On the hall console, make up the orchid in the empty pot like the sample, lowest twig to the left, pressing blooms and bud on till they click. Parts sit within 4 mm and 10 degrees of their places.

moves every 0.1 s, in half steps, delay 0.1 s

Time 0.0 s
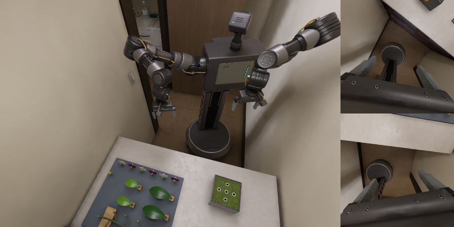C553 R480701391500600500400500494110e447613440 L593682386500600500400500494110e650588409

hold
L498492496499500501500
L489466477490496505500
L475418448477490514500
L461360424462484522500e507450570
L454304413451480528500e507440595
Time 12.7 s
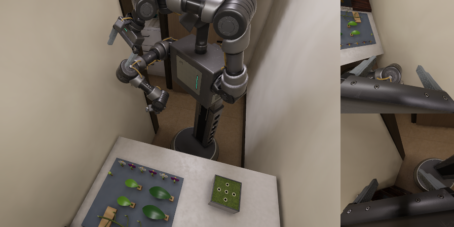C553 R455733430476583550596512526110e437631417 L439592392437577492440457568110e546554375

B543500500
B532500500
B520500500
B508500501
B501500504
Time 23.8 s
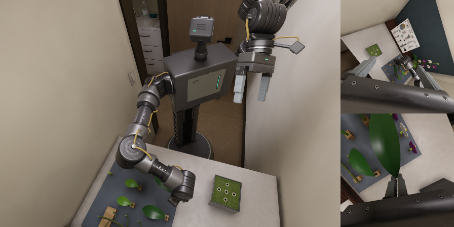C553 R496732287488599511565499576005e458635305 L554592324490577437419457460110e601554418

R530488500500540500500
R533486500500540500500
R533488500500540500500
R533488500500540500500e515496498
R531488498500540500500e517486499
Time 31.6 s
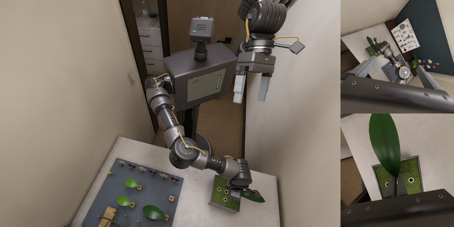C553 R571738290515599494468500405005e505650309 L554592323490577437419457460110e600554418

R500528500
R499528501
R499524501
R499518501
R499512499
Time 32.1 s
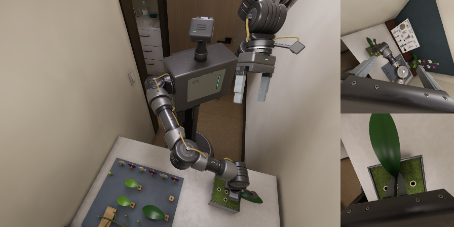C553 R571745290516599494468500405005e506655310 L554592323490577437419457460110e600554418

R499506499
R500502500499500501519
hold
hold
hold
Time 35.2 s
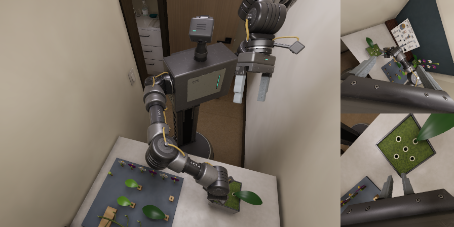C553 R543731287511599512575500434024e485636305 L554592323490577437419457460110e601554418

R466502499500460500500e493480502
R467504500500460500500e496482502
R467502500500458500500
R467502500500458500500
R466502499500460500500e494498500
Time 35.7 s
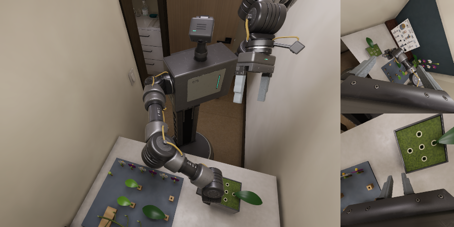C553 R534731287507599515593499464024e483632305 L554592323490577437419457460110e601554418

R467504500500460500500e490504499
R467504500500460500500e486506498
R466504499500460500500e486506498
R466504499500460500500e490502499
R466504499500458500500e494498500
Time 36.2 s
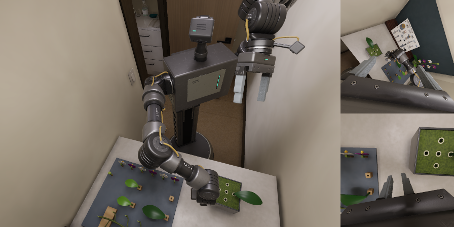C553 R525732287501599517600499501024e479633305 L554592323490577437419457460110e601554418

R465502500499458501500e487500499
R456502498499460501500e477506498
R446504497500460500500e466502499
R425506494500462500500e442508499
R406506494500462500500
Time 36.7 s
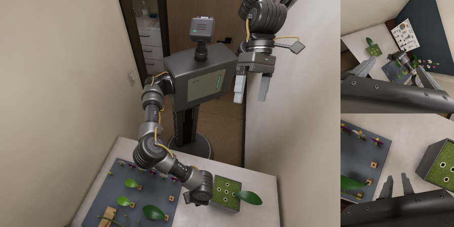C553 R515733286495599515595500532024e475633305 L555592323490577437419457460110e601554418

R391508493499462499500
R385508491499462499500e410504511
R380508489499462499500e409506515
R382508491499462499500e413506519
R382506491499462499500e412510523
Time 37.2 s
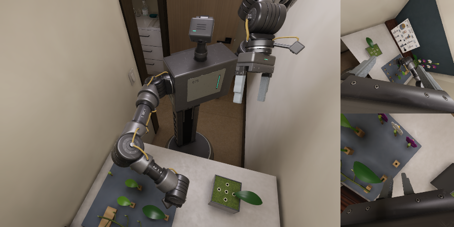C553 R485735283491599512577499564024e450634307 L554592323490577437419457460110e601554418

R382506491499462499500e411512527
R380508489497462500500
R380508489497462500500e418512534
R382508491499462499500
R385508491499464499500
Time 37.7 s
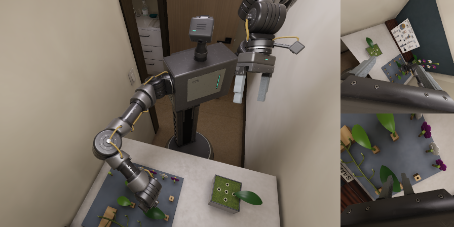C553 R456737281489599507553500585024e429637315 L554592323490577437419457460110e601553418

R390510490499466501500e438516536
R400512491499468501500e445520534
R422520494500474500500e456526528
R447526496499482499500e473524518
R472536499e490528508
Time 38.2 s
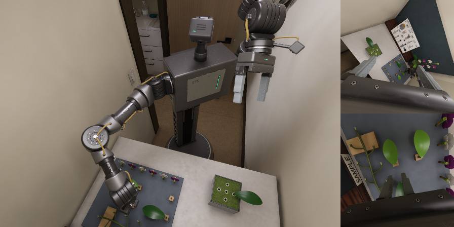C553 R434741279489599504532500595024e418640322 L554592324490577437419457460110e601554418

R490540499
R499540499
R503534500500498500500
R500524500
R499516501
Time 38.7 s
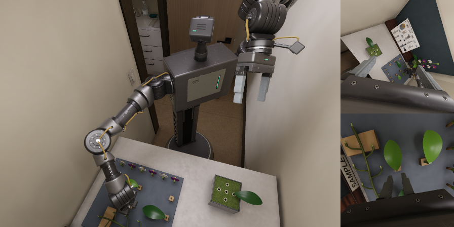C553 R432750279488599503529500596024e417646322 L554592323490577437419457460110e601554418

hold
R501502501
hold
hold
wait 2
R500504500
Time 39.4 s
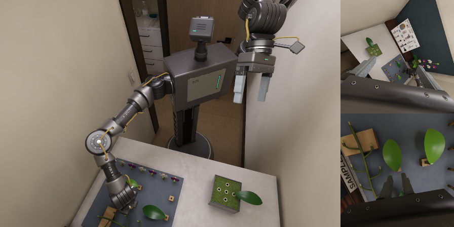C553 R432751279489599503529500596024e418647322 L554592323490577437419457460110e601554418

R499510501
R499518501500502500500
R499524501
R499524501
R499522501
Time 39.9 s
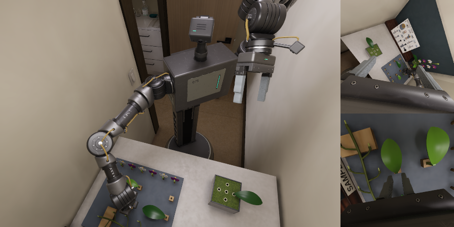C553 R432755279489599503530500595024e418649321 L554592323490577437419457460110e601554418

R499520501
R499518501
R499514501
R499510499
hold
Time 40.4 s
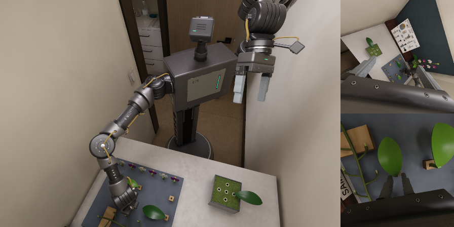C553 R431760279489599503530500595024e420652321 L554592323490577437419457460110e601554418

hold
hold
R500500503500500500476
hold
hold
hold
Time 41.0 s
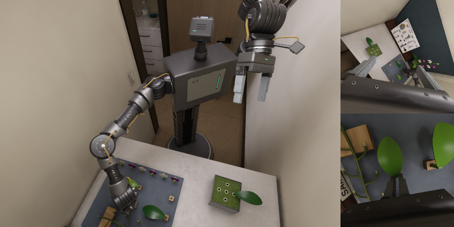C553 R431760279489599503530500595007e420652321 L554592323490577437419457460110e601554418

hold
hold
R500496500
R500488500
R500478500e490496505
R500470500e486494509
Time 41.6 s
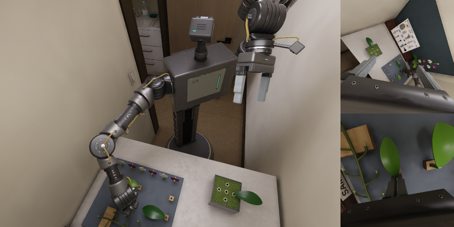C553 R431759279489599503530500595005e419652321 L554592323490577437419457460110e601554418

R500464500
R500460500
R501464501
R501472501
R500484500
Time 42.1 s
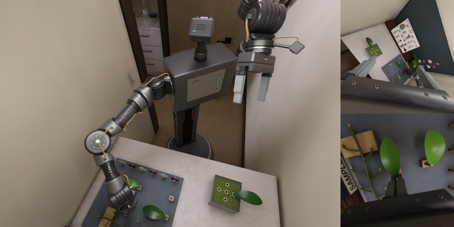C553 R431750279489599503530500595005e416648323 L554592323490577437419457460110e601554418

R500492500
hold
hold
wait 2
R506490500500498500500
R513476501501494501500
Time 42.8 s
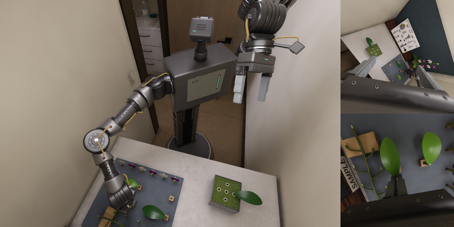C553 R431749279489599503530500595005e416647323 L554592323490577437419457460110e601554418

R526456501500486503500
R537440504502480504500
R554432506503474503500
R568432505501468501500
R584446505501464499500e530462481
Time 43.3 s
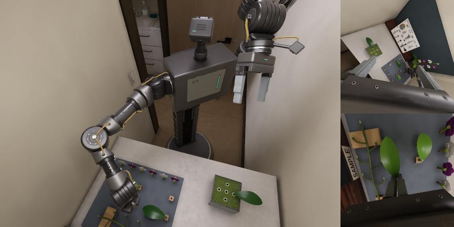C553 R440736280486599502515500599005e418640322 L554592323491577437419457460110e601554418

R594460503501462499500e545456473
R599470503503462497500e555466469
R604474504501460496500e556474470
R605478506501460496500
R605480506501460496500
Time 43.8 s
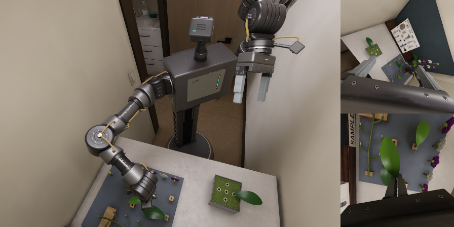C553 R463727281488599499482499598005e430632315 L554592323491577437419457460110e601554418

R608484506501462496500
R612488504501462496500
R615492504504462496500
R616494502504462496500
R618496501503462497500
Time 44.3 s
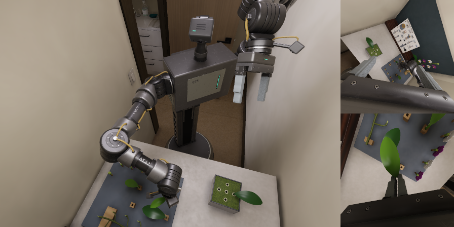C553 R488724282492600497453499588005e445631309 L554592323491577437419457460110e601554418

R619498502503462497500
R616498502503462497500e601496486
R618498504503462497500e602496492
R618498504503462497500e602496497
R618498504503462497500e605498503
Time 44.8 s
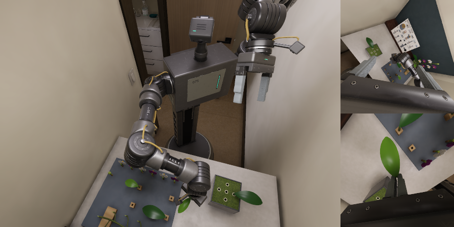C553 R520723283495600498425498566005e474630305 L554592323491577437419457460110e601554418

R616498502503462497500
R616498502501462496500
R609500504501464496500
R599504503499470499500
R581510506494478500500
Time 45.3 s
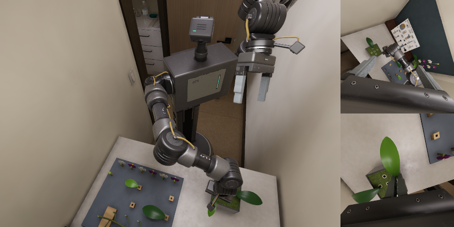C553 R548723284498600499408499539005e500631309 L554592323490577437419457460110e601554418

R563516505490486502500
R541520505489494503500
R526522504489498503500
R513524504489500503500
R504524504490500502500
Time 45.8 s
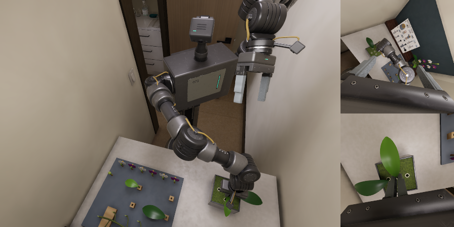C553 R561728285496600491405499531005e512634313 L554592324490577437419457460110e601554418

R502522504493500502500
R500518503493500502500
R501512501
R500506500
R500502500499500501500
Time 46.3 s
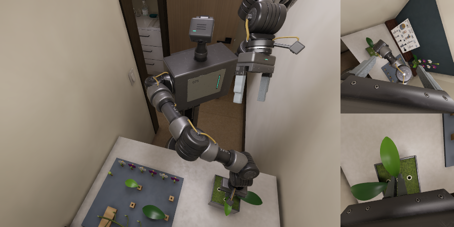C553 R561732285494599486405499531005e513636313 L554592323490577437419457460110e601554418

hold
hold
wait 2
R500502500
R500504500
R500508500
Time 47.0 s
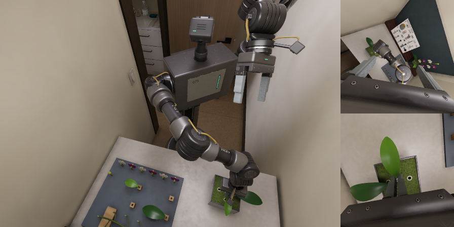C553 R561733285494599485405499531005e514637313 L554592323490577437419457460110e601554418

R500510500499502499500
R500510500
R500510500
R500512500
R500512500
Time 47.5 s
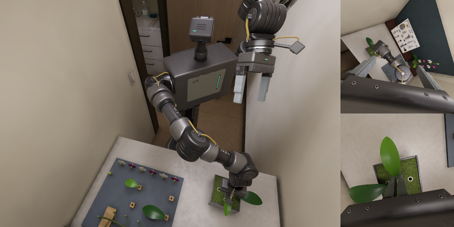C553 R561735285494599485405499532005e514638313 L554592323490577437419457460110e601554418

R500510500
R500506500
R500504500
hold
hold
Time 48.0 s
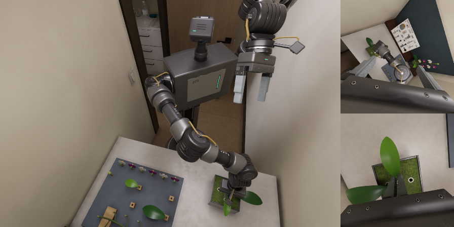C553 R561737285494599484405499532005e514640313 L554592323490577437419457460110e601554418

hold
R499506501
R499514501
R500524500
R500530500
R500530500
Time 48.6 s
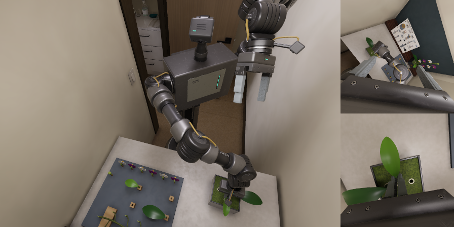C553 R561741285494599485405499532005e515643313 L554592323490577437419457460110e601554418

R499524501
R500516500
R500510500
R500506503
R499504501500500500519
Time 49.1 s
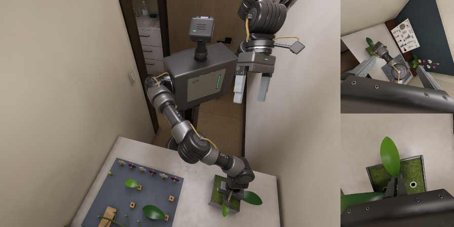C553 R561745285494599484405500532005e515646314 L554592323490577437419457460110e601554418

hold
R500500500
hold
hold
R500494500
R500486500
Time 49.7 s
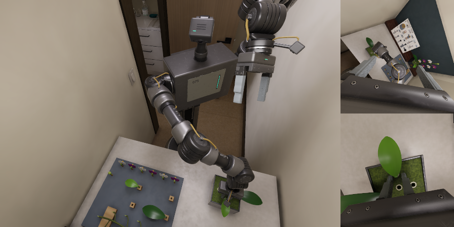C553 R561746285494599484405499532024e515646314 L554592323490577437419457460110e601554418

R496472499503500500500
R491460498507504498500
R481448494512508495500
R468444493515514492500
R446450492514522494500
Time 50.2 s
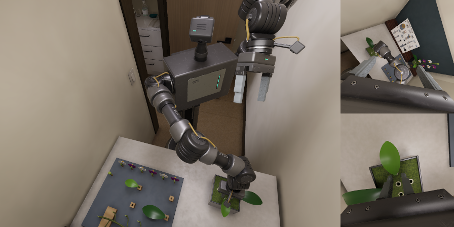C553 R559737285496599490406499535024e509639311 L555592324490577437419457460110e601554418

R426464493512528495500
R405482495507534498500
R394492496501538501500
R388498499499540501500
R387498498497540503500
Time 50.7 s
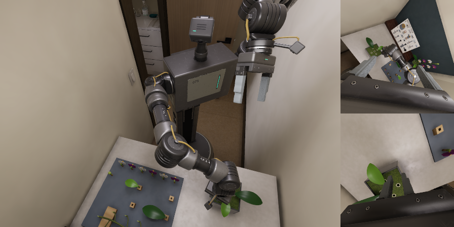C553 R541731283497600497417499556024e491635306 L554592323490577437419457460110e601554418

R385500499497540503500
R387502498497540503500
R389504497497540503500
R388506496499542504500
R389506497499540504500
